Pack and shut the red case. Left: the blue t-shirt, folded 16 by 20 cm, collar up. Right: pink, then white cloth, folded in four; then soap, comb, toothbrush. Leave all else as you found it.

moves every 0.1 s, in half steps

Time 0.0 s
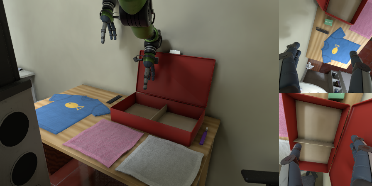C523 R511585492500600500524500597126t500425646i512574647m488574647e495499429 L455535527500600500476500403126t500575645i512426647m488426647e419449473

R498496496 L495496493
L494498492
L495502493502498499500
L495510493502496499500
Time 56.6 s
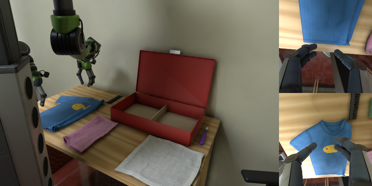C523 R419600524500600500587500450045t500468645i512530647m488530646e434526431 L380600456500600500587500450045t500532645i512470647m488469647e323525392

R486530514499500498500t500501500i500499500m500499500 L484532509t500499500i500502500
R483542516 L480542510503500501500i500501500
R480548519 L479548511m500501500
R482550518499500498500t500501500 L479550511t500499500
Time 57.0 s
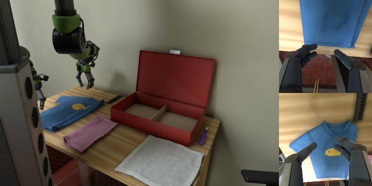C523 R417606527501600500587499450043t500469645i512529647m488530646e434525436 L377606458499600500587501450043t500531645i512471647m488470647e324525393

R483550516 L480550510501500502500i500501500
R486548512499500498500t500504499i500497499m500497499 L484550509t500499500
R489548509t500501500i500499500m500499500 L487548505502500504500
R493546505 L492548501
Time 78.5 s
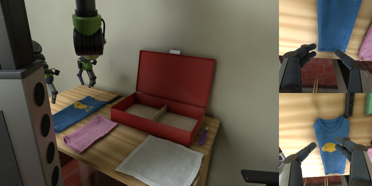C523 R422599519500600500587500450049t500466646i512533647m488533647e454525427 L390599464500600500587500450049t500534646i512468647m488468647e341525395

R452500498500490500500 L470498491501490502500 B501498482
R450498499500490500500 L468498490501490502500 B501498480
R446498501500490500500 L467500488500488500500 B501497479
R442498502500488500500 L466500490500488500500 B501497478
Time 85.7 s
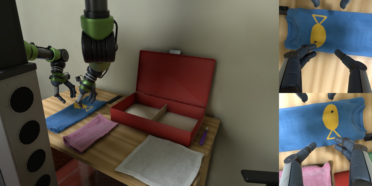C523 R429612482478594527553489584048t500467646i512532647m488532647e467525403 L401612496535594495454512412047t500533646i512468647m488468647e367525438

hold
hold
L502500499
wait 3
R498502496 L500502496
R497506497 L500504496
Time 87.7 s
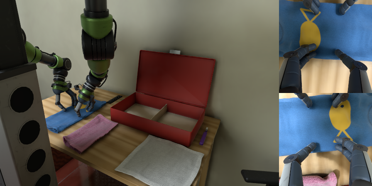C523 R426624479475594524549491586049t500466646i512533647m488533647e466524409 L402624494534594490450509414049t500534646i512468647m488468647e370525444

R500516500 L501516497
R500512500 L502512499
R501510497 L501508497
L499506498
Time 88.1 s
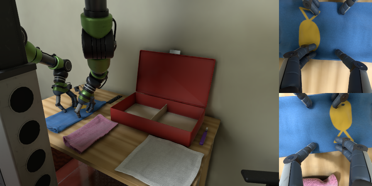C523 R426626480474594524549491587049t500467645i512533647m488533647e465524411 L402626493534594490450509414049t500534646i512468647m488468647e370524445

R501506497500500500500
hold
Lm500499500
Rt500499500
hold
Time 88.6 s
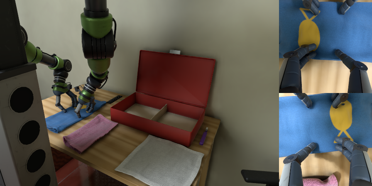C523 R426626480474594524549492587049t500466645i512533647m488533647e465524412 L402626493534594490450508414049t500534645i512468647m488467646e370524446

hold
Rt500499501 Lm500499500
hold
hold
hold
Lt500501500
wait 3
Ri500499500 Lt500499500i500501499m500501500
Rt500504499i500496499m500497499 Lt500496500i500504499m500503500
Rt500508499i500494499m500494499 Lt500492499i500507499m500506499
Rt500510498i500492499m500492499 Lt500488498i500509499m500509499
Rt500510498i500493499m500492499 Lt500488497i500509498m500509498
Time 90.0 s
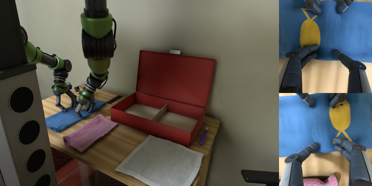C523 R426626480474594524549492587037t500473644i512526646m488528646e465524412 L402626494534594490450509414035t500526644i512475646m488473646e370524446

Rt500509498i500492499m500491499 L501504497t500492499i500507499m500508499
Rt500505499i500495499m500494499
Rt500502501i500498500m500496500 Lt500500501i500501501m500502501
Rt500499501 Lt500504502i500497501m500499501
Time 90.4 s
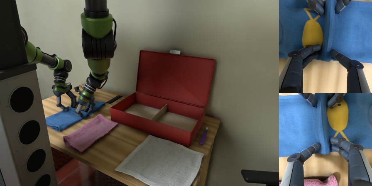C523 R426626480474594524549491587026t500479643i512521645m488523645e465524412 L402626494534594491450509414025t500521643i512480645m488477645e370524446

Rt500498502i500501501m500499501 Lt500506502i500495501m500497501
R500504496502500499500t500496502i500503501m500501501 Lt500505502i500497501m500499501
Rt500495502m500501501 L498504496502500499500m500499502
Rt500497502i500500501m500499502 Lt500501502i500501501m500501502
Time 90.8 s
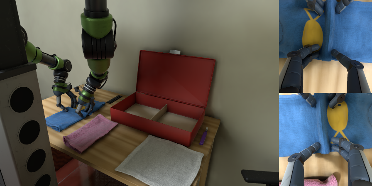C523 R426626480475593525549490586028t500478644i512523646m488523646e465524411 L402626494534594491450510414030t500523645i512476646m488477646e370524445

Rt500502500i500497500m500499500 Lt500496499i500504499m500502500
R500506496501500497500t500508498i500492498m500494499 Lt500488496i500510497m500509497
Rt500516494i500486496m500487496 L500506496502500499500t500480492i500517495m500516495
Rt500519492i500484494m500484495 Lt500481492i500516495m500517495
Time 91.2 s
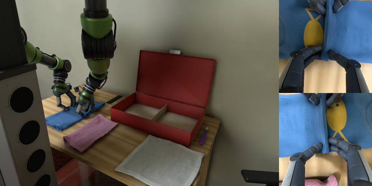C523 R426626480475593526549489586016t500485643i512517645m488520645e465524411 L402626494534594492450511414013t500513642i512484644m488482644e370525445

R500504496502500499500t500516493i500486495m500484495 L500502496501498497500t500485494i500513496m500514496
Rt500509497i500491498m500490498 L498502496501498497500t500491498i500508498
R500502494504500498500t500507498i500493498m500492498 Lt500494499i500506499m500508499
Rt500509497i500492498m500491498 L498502496502500499500t500492498i500507498m500509498
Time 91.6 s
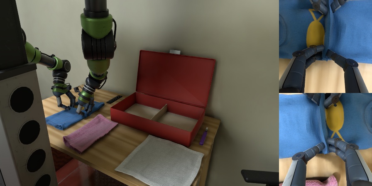C523 R426626480476593527549487586004t500491641i512511644m488513644e465524410 L402626494536593493451512414002t500508641i512489644m488487644e370525444

Rt500511496i500490497m500489497 L498502496504500498500i500508498
R500504496502500499500t500513494i500489496m500488496 Lt500490496i500509497m500511497
R500504496504500498500t500514493i500487495m500486495 L498504496504500498500i500510496
Rt500515493i500486495m500486495 Lt500488494i500512495m500513495
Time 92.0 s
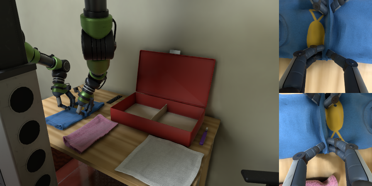C523 R426626480477593529549486586003t500492641i512511644m488513644e466524409 L402626494536593495451515414002t500507641i512490644m488488645e369525443

R500504496503500497500t500515492i500486494 L498504496504500498500t500485492i500514494m500515494
R500504496503500497500m500485494
Rt500516492i500486494 L498504496504500498500
R500504496504500498500 L498504496503500497500t500485492m500516494
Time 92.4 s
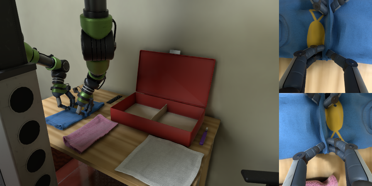C523 R426626480478593531549483586003t500492642i512510645m488513644e466524408 L402626494537593497451517414001t500507641i512491644m488488644e369525441

R500504496504500498500 L498504496503500497500
R500504496504500498500 L498504496503500497500
hold
hold
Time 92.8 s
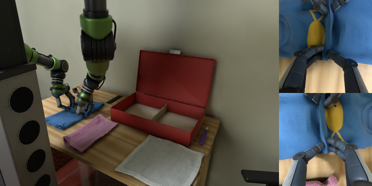C523 R426626480479592533549481585002t500492642i512510645m488513644e466525407 L402626494539592499451519415001t500507641i512490644m488488645e368525440

Li500514494
hold
Lt500484492
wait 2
R500500496501500497500 L500500496502500499500
R500494496503500497500 L500494496
R500484496505500496500 L498484496506500498500
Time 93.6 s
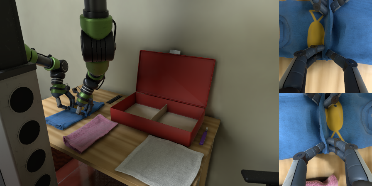C523 R426626480480592533549480585002t500492642i512510645m488512644e466525406 L402626494539592499451520415000t500507641i512491645m488488645e368525439

R501472497508500494500 L498472496509500496500
R500462496512500493500 L498460496512500493500
R500454496514500492500 L498454496514500492500m500516493
R500450496516500491500 L499450498516500491500
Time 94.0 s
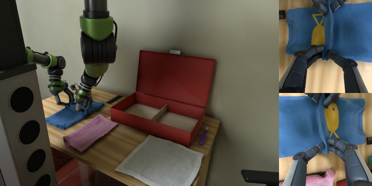C523 R426620479483591539548473584002t500492642i512510645m488512644e467526400 L402620494542590505452527417000t500507641i512491645m488489645e366526432

R499448498516500491500 L499448498516500491500
R500448500516500491500 L501448497516500491500
R500448500516500491500m500485494 L501448497516500491500
R500448500516500491500 L501448497515500489500
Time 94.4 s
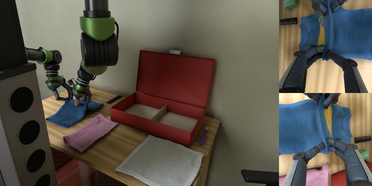C523 R426612480487588547546463581002t500492642i512511645m488512645e470526393 L402612494546588513453537419000t500506641i512491645m488489645e364525424

R501448497516500491500 L499448498513500490500
R499448498514500492500t500516492 L499448498514500492500
R501448497514500492500 L499448498514500492500
R499448498514500492500 L500448500514500492500i500515493
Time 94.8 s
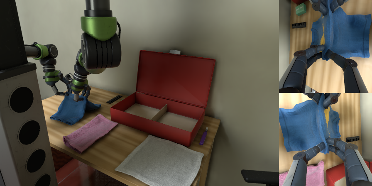C523 R426603480491584554544455578002t500492642i512511645m488512645e472526388 L402603494551584520455545423000t500506641i512491645m488489645e362525417

R501450497512500493500i500485494 L499450498514500492500
R499448498512500493500 L500448500512500493500
R501450497512500493500i500484493 L501450497512500493500
R501448497514500492500t500516492 L500448500514500492500
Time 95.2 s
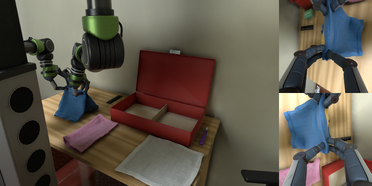C523 R426595480495580559542448574002t500492642i512511645m488512645e474525384 L402595494554580525457552426000t500506641i512491645m488489645e361524411

R500448500514500492500 L499450498514500492500
R499448498514500492500 L500448500514500492500
R499448498514500492500 L501448497512500493500
R501450497514500492500 L501448497512500493500
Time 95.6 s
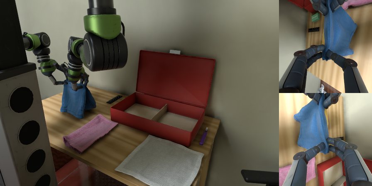C523 R427587480498576565540441570002t500493642i512511645m488512645e476525381 L402588494557576531459558430000t500506641i512491645m488489645e360522406

R502450499512500493500 L499450498512500493500
R502454499512500493500 L500452500512500493500
R500458500511500495500 L500458500512500493500
R499468498509500496500m500484493 L500468500508500494500
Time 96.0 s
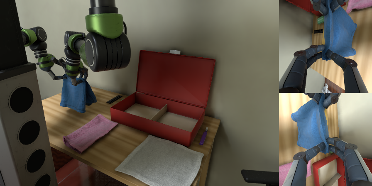C523 R427579480501571570538435566002t500493642i512511645m488512645e478524380 L402579494560571536462565434000t500506641i512491645m488489645e360521402

R499478498t500516492 L499478498507500495500
R499486498504500498500
L499494498
hold
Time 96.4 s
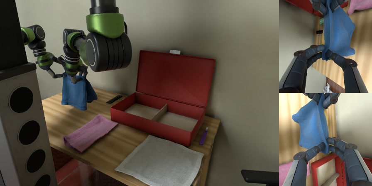C523 R427577480501570572537433565002t500493642i512511645m488512645e479524379 L402577494561570538463567436000t500506641i512491645m488489645e360520400

hold
hold
hold
hold
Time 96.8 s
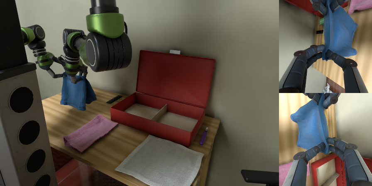C523 R427577480501570572537433565002t500493642i512511645m488512645e479524379 L402577494561570538463567436000t500506641i512491645m488489645e360520400

hold
hold
hold
hold
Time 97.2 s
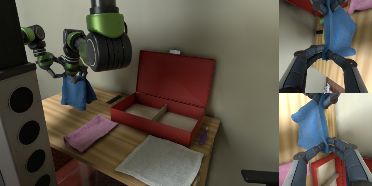C523 R427577480501570572537433565002t500493642i512511645m488512645e479524379 L402577494561570538463567436000t500506641i512491645m488489645e360520400

hold
hold
hold
hold
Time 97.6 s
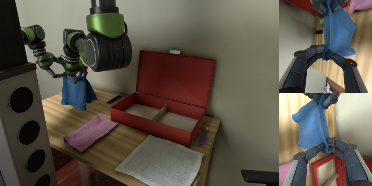C523 R427577480501570572537433565002t500493642i512511645m488512645e479524379 L402577494561570538463567436000t500506641i512491645m488489645e360520400

hold
hold
hold
hold
R504496498502500499500 L504494498
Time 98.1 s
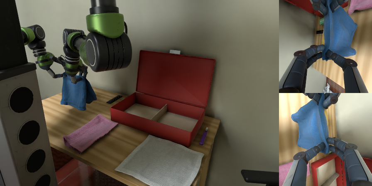C523 R427577480501570572537433565002t500493642i512511645m488512645e479524379 L402577494561570538463567436000t500506641i512491645m488489645e360520400

R506490500503500497500 L506488500502500499500
R513478501505500496500 L513478501506500498500
R519468503507500495500 L519470503509500496500
R528460504510500494500 L525460503510500494500
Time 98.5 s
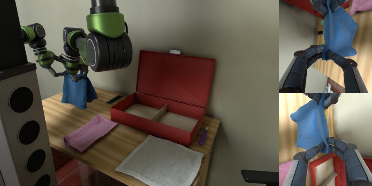C523 R428574481502568573536431563002t500493642i512511645m488512645e479524378 L404574495562568539464569437000t500506641i512491645m488489645e359520399

R532454504512500493500 L530454505512500493500
R536454503514500492500 L534454503512500493500
R538456502514500492500 L538456502514500492500
R539464501514500492500 L539464501514500492500
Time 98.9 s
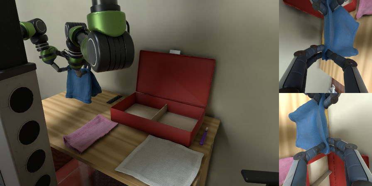C523 R434567482505563578533426558002t500493641i512511645m488513645e481523374 L409567496564563544466574442000t500506641i512491645m488489645e357520399

R540472503512502493500 L539470501514500492500
R541480500510502494500 L541480500510500494500
R544486501 L543484499507500495500
R547488498 L548490500
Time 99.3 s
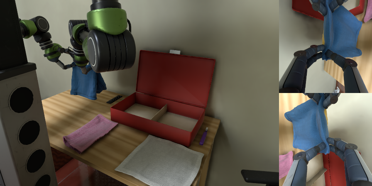C523 R440563482507558581531421554001t500493641i512511645m488513645e482522370 L416563496566558547469579447000t500506641i512491645m488489645e353519399

R549492497504500498500 L549490499
R550492496 L550492496502500499500
R554492495 L552492496
R556494494 L554494495
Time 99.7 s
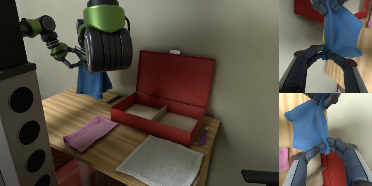C523 R449562482507557582530421553001t500493641i512511646m488513645e480521365 L424562496566557548470579447000t500506641i512491645m488489645e350520404

R556494494 L556494494501500497500
R557494491502500499500 L558494493
R559494491 L558494493
R559496491 L559496491502500499500
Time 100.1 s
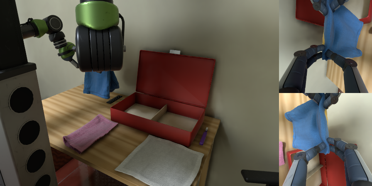C523 R458561481507556582530420552001t500493641i512511646m488513645e476519360 L434561495567557549470580448000t500506641i512491645m488489645e349522409

R560496493501500497500 L559496491
R560496493 L559496491
R560496493 L558496493502502499500
R560498493502502499500 L558496493
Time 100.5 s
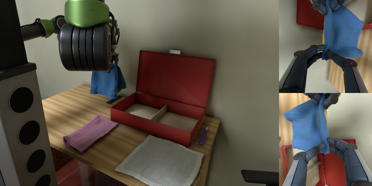C523 R468560480507556582529420552001t500493641i512511646m488513645e470518357 L443560494567556549470580448000t500506641i512491645m488489645e350523416

R558498493 L558498493
R558498493 L556498494
R556498494501500497500 L557498496
R559500495 L557500496
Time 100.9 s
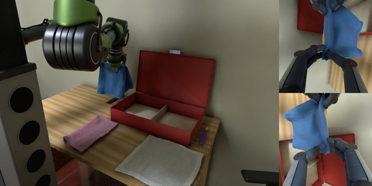C523 R477560479508555583530419551001t500493641i512511646m488513645e463518357 L453560493567556549470581449000t500506641i512491645m488489645e354525421

R559500495 L559500495
R560500494500500500500 L560500494
R560500494 L560500494
R561500496 L560500494
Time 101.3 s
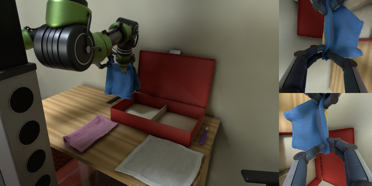C523 R486560479508555583529419551001t500493641i512511646m488513645e457519361 L461560493567556549470581449000t500506641i512491645m488489645e360525427

R561500496 L560500494
R560502494498502501500 L560500494
R560502494 L559500495
R559502495 L557502496498500501500
